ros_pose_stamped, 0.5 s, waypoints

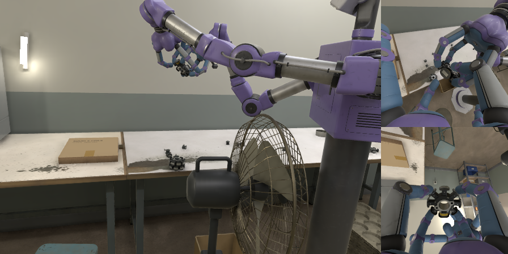R 675 -190 1291, 52 57 -63, -11 78 61, 81, tips 0 -51 178, 50 0 179, -1 49 179, -51 -1 179. L 707 -158 1328, -15 -76 -64, -57 -46 68, 50, tips 0 35 179, 145 0 158, 0 -35 178, -145 0 158. Camera 418 1075 1342, 16 -96 -25, -98 -18 5
right_pose: {position: {x: 0.6755, y: -0.1899, z: 1.2913}, orientation: {x: 0.040, y: 0.903, z: 0.328, w: 0.275}}
right_gripper: {position: 0.0806}
right_thumb: {thumb_x: 0.0000, thumb_y: -0.0508, thumb_z: 0.1779}
right_index: {index_x: 0.0496, index_y: 0.0002, index_z: 0.1787}
right_middle: {middle_x: -0.0009, middle_y: 0.0494, middle_z: 0.1787}
right_ring: {ring_x: -0.0505, ring_y: -0.0012, ring_z: 0.1789}
left_pose: {position: {x: 0.7070, y: -0.1581, z: 1.3278}, orientation: {x: 0.851, y: -0.306, z: 0.061, w: 0.422}}
left_gripper: {position: 0.0501}
left_thumb: {thumb_x: 0.0000, thumb_y: 0.0351, thumb_z: 0.1790}
left_index: {index_x: 0.1454, index_y: 0.0000, index_z: 0.1579}
left_middle: {middle_x: -0.0003, middle_y: -0.0345, middle_z: 0.1785}
left_ring: {ring_x: -0.1454, ring_y: 0.0000, ring_z: 0.1579}

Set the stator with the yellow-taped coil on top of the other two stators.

right_pose: {position: {x: 0.6518, y: -0.2486, z: 1.2040}, orientation: {x: 0.042, y: 0.927, z: 0.285, w: 0.241}}
right_gripper: {position: 0.0659}
right_thumb: {thumb_x: 0.0000, thumb_y: -0.0215, thumb_z: 0.1660}
right_index: {index_x: 0.0044, index_y: 0.0008, index_z: 0.1567}
right_middle: {middle_x: -0.0018, middle_y: 0.0053, middle_z: 0.1576}
right_ring: {ring_x: -0.0057, ring_y: -0.0004, ring_z: 0.1574}
left_pose: {position: {x: 0.7069, y: -0.1582, z: 1.3277}, orientation: {x: 0.851, y: -0.306, z: 0.061, w: 0.422}}
left_gripper: {position: 0.0498}
left_thumb: {thumb_x: 0.0000, thumb_y: 0.0349, thumb_z: 0.1790}
left_index: {index_x: 0.1456, index_y: 0.0000, index_z: 0.1582}
left_middle: {middle_x: -0.0003, middle_y: -0.0348, middle_z: 0.1786}
left_ring: {ring_x: -0.1456, ring_y: 0.0000, ring_z: 0.1581}
